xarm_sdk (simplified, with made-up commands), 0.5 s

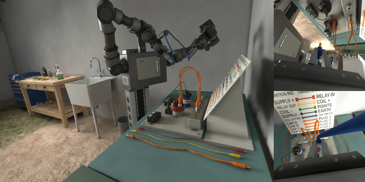R 450 -46 1167, 64 26 -72, 49 -86 13, 14. L 387 169 1177, -18 -69 -70, 97 -26 0, 14. Base. Camera 1105 -623 1237, -86 44 -26, 47 88 -9
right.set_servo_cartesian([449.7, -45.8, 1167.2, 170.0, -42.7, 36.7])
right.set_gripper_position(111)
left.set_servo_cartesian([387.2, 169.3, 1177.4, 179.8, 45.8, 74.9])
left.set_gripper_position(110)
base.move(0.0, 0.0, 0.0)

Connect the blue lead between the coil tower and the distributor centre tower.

right.set_servo_cartesian([450.0, -45.5, 1168.4, 175.0, -44.2, 33.2])
right.set_gripper_position(2)
left.set_servo_cartesian([385.7, 175.0, 1173.4, 179.9, 45.3, 74.9])
left.set_gripper_position(2)
